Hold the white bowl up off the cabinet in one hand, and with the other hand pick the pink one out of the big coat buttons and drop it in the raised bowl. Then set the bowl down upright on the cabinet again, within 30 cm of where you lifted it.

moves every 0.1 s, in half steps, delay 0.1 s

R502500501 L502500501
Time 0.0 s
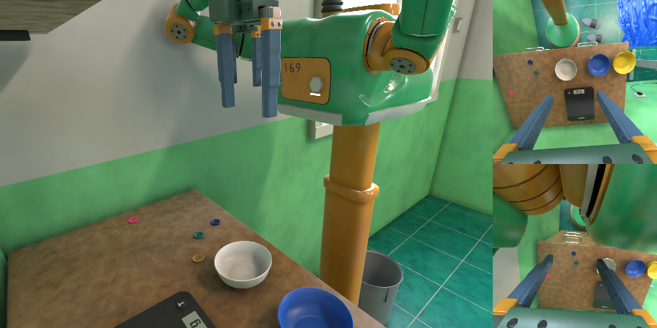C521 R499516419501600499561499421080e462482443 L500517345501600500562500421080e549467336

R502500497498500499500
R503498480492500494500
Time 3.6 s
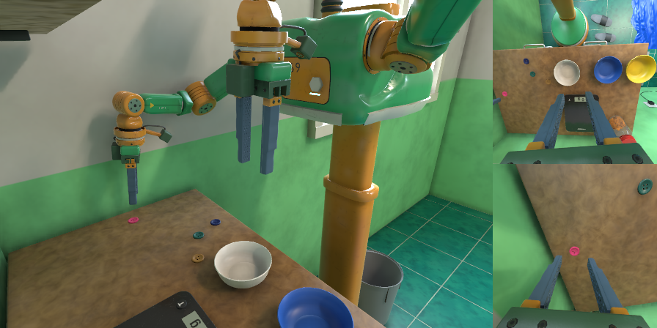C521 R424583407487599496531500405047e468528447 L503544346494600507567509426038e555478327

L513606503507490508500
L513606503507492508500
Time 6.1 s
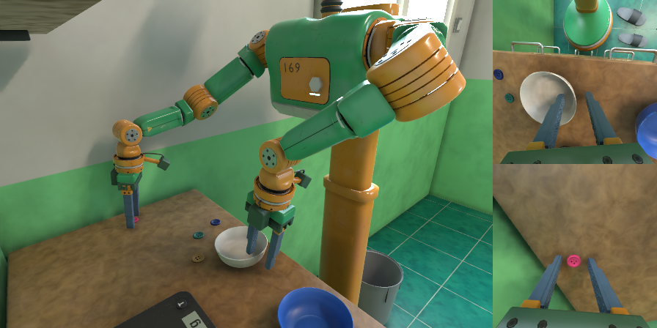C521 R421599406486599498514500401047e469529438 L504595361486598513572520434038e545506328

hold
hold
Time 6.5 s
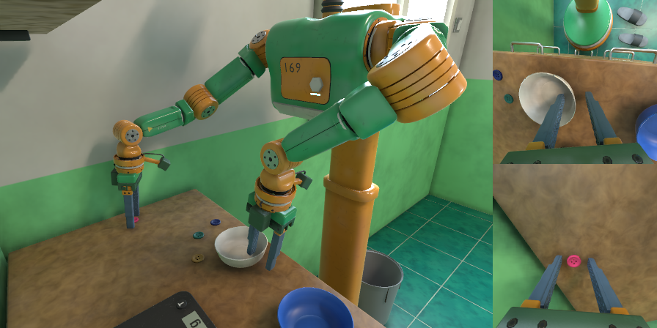C521 R421599406486599498514500401047e469529438 L504595360486598513572520434015e545506328

L502500501
hold
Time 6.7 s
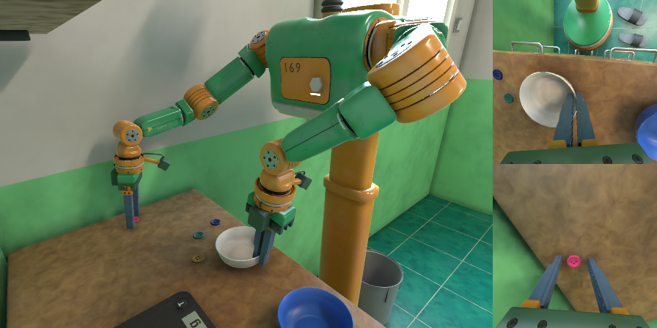C521 R421599406486599498514500401047e469529438 L504595361485598514572520434003e545506328

hold
hold
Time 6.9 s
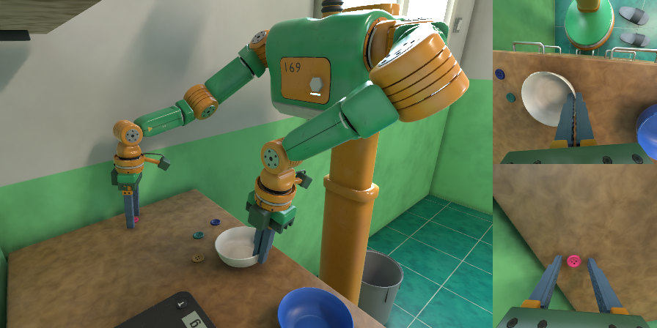C521 R421599406486599498514500401047e469529438 L504595361484598514572521434002e545506327

R502500501500500500460 L504490498
R502500501500500500460 L504472498
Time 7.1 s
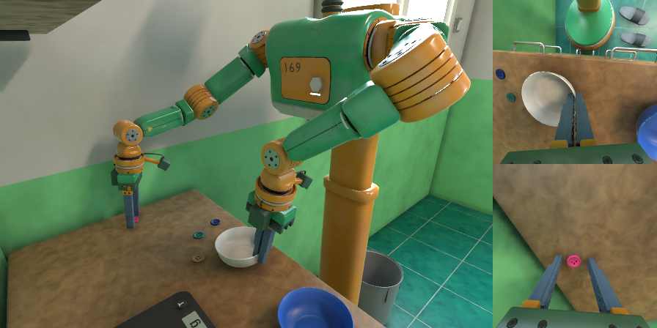C521 R421599406487599498514500401031e469529438 L504593360485598514573520434002e546505327

R502500501500500500460 L502452501
R503500502499500502490 L502440504
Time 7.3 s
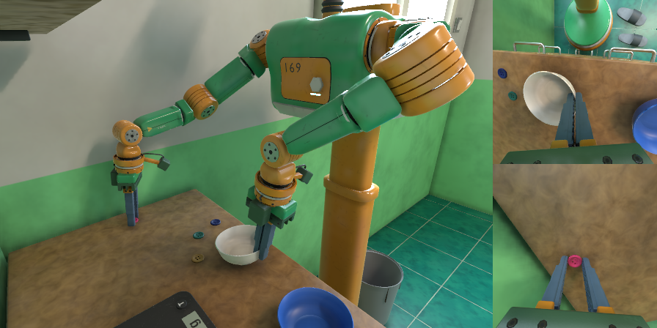C521 R421599406487599498514500401026e469529438 L504588360485598513572520434002e546502327

R503500502499500502490 L503438502
R503502502500500500490 L502442501e511462496
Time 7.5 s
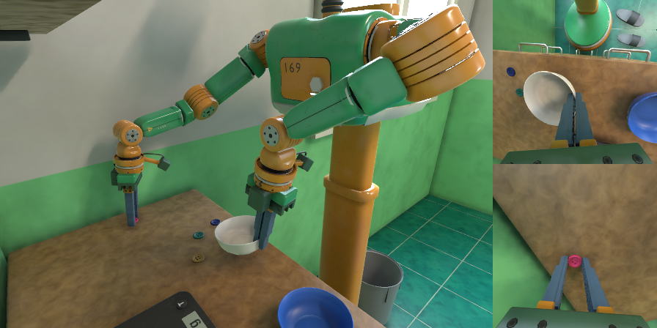C521 R421599406486599498514500401026e469530439 L504583361485598513573520434002e548498326

L502452501e506466499
L502466501
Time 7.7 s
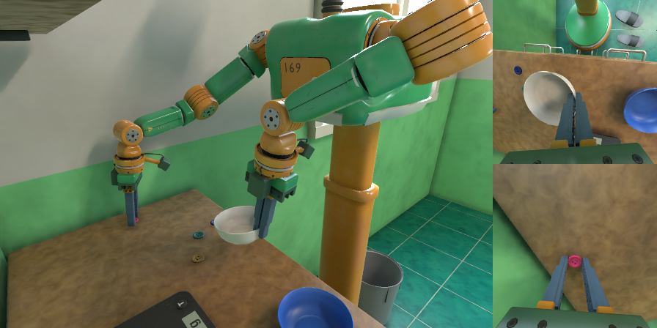C521 R421599406486599498514500401026e469529438 L505577361485598513572520434002e549494326

L502484501
hold
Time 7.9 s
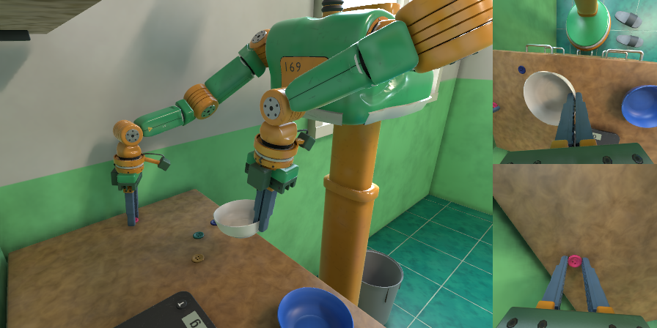C521 R421599406486599498514500401026e469529438 L505576361486598514572520434002e549493326

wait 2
L502498501
R503490502
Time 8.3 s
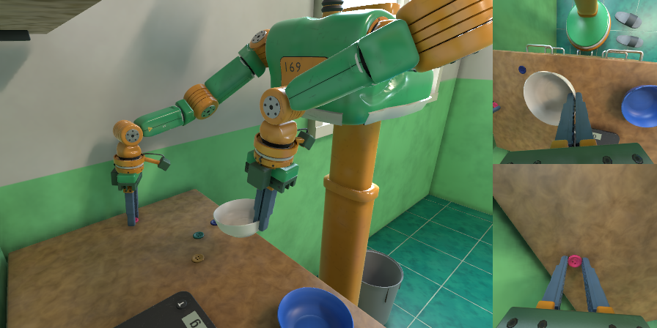C521 R421599406486599498514500401026e469529438 L505575361486598514572520434002e549493326

R504472501497500498500
R508446496495500493500 L500500500
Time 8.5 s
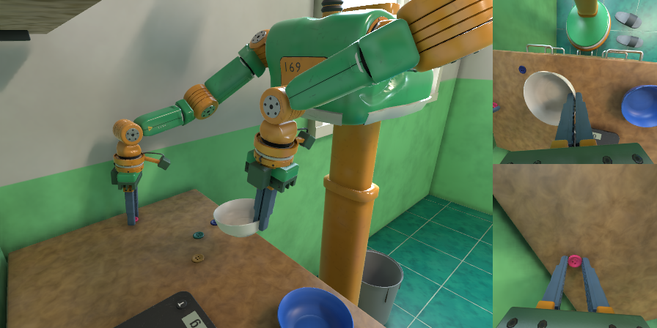C521 R421595406487599497514499401026e469529440 L504575360486598514573520434002e549493326

R519422492496500489500 L498500499
R528408487494500485500 L497500498
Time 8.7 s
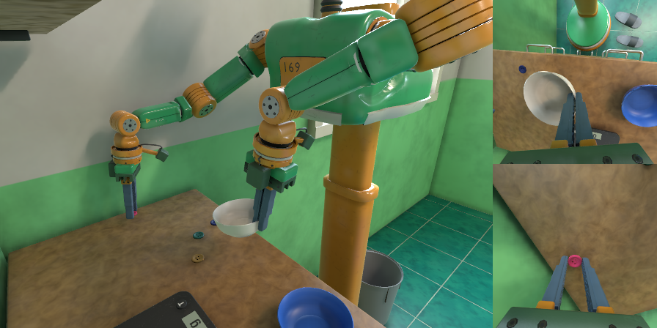C521 R423587405491599495514496401026e468528442 L504575360486598514573520434002e549493326

R539402480492498484500 L495500496
R550406473491498483500 L495500493
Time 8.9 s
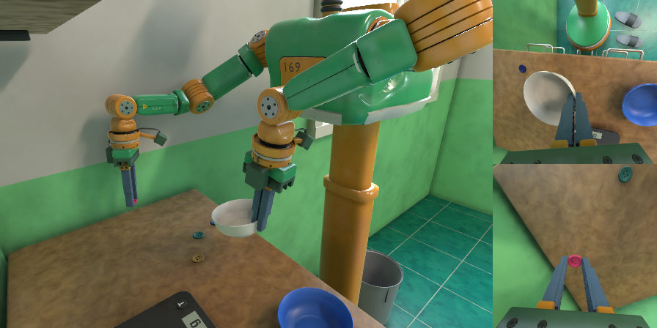C521 R426579403495600493514493401026e466525443 L503575360486598514573520434002e549493326

R560416466492498481500e485472496 L495498493
R572430457492500481500e485472496 L494498495
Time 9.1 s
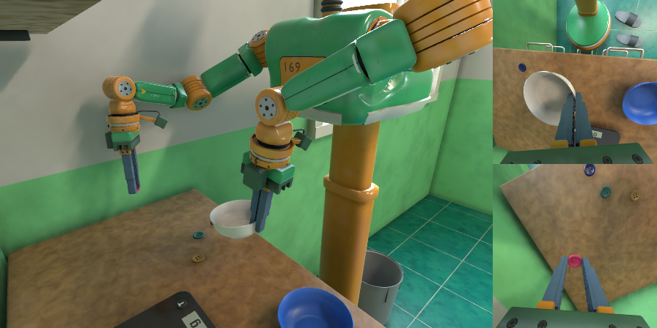C521 R432570400501599490514490402026e465523443 L503575359486598514572520434002e549493326

R583448451492500484500e488476496 L492500494
R592466448494498485500e495484496 L492500494
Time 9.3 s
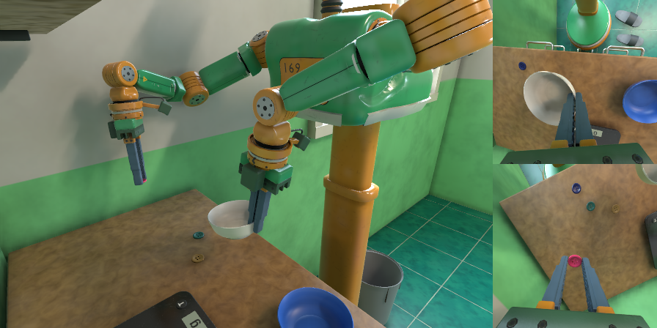C521 R442564393507599487513486402026e463520443 L501575358486598514573520434002e548493326

R596484446494498488500e496488489 L493500492
R596494443494500488500e498490483 L495500493
